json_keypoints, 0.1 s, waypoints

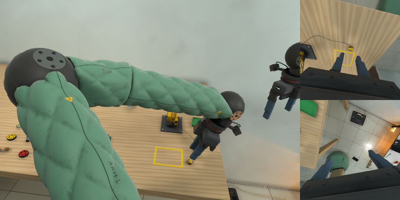R 544 -417 965, 0 0 -100, 0 -100 0, 110. L 593 -98 859, 20 28 -94, -80 60 0, 36. Camera 168 332 1425, 73 -42 -54, -47 -88 5
{"right": {"points": [544.6, -417.5, 1085.1, 544.2, -352.2, 965.2, 544.4, -482.2, 964.9]}, "left": {"points": [567.9, -130.8, 972.1, 569.9, -81.0, 859.4, 615.1, -114.5, 859.4]}}

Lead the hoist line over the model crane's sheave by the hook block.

{"right": {"points": [544.6, -417.1, 1085.5, 544.3, -352.0, 965.6, 544.5, -482.0, 965.4]}, "left": {"points": [567.6, -130.8, 972.6, 569.3, -80.9, 860.0, 614.2, -114.7, 859.7]}}
